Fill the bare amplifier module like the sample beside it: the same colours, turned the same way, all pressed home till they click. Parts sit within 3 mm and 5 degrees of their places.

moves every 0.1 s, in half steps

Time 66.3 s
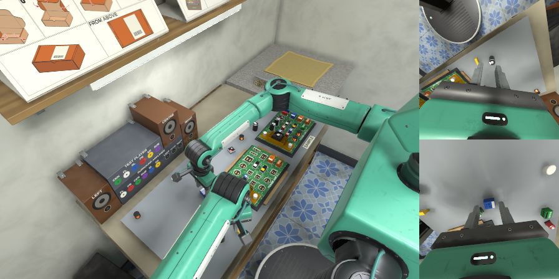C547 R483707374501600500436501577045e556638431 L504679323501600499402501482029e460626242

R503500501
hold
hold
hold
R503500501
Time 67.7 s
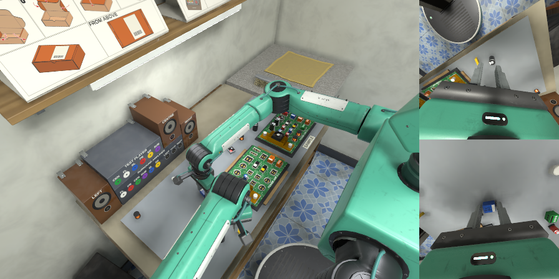C547 R484711374501600500436501577036e556640430 L504679323501600499402501482029e460626242

R503500501
hold
hold
R503498501500500500464
hold
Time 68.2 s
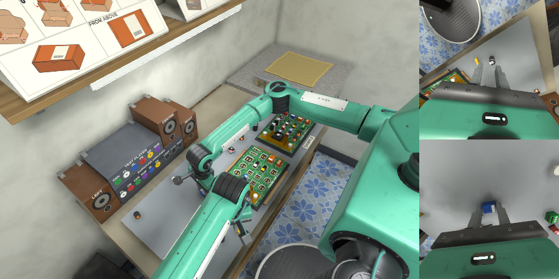C547 R484712374501600500436501577027e556641430 L504679323501600499402501482029e460626242

hold
hold
R503478498
R503440498
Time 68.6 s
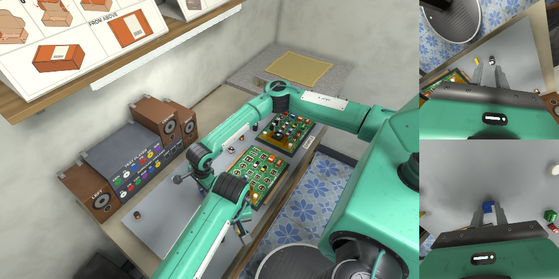C547 R484710374501600500436501577027e556640430 L504679323501600499402501482029e460626242

R514420508501490502500
R538428523500472500500
R563452538500454500500
R585478554500436500500e567480568
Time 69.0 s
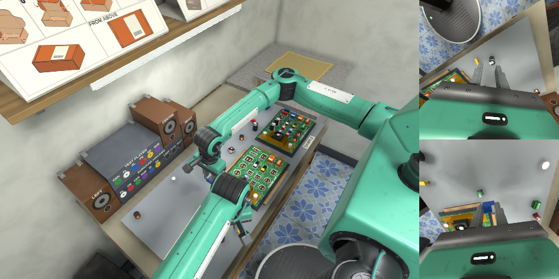C547 R493695380500600500419500558027e562632438 L504679323501600499402501482029e460626242

R598494560500426500500
R601500563499422498500
R601502563501422497500
R599500564502422499500
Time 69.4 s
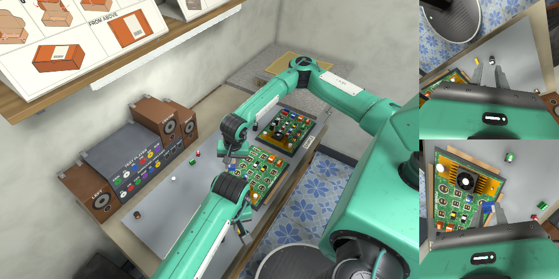C547 R514695394500600500400500503027e581630453 L504679323501600499402501482029e460625241

R599500564500422500500
R602500564499422498500
R601502563501422497500
R601504563502422499500e615494534
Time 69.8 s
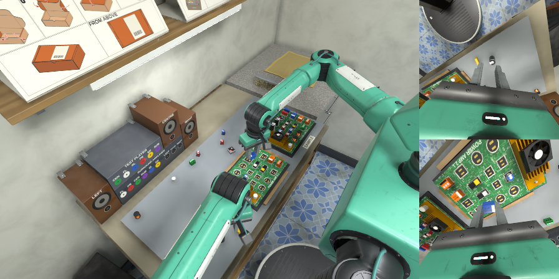C547 R536696407500600500415500447027e605630464 L504679323501600499402501482029e460625241

R588520556502432499500e603502525
R566548541500450500500e574518514
R540552523499468498500e542520506
R517526509e514514501
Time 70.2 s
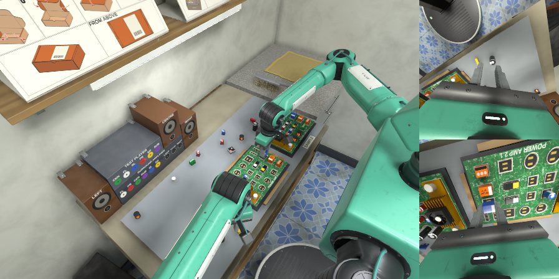C547 R548704415501600500437500422027e623632468 L504679323501600499402500482029e460626241

hold
R501498497
hold
hold
R502506499
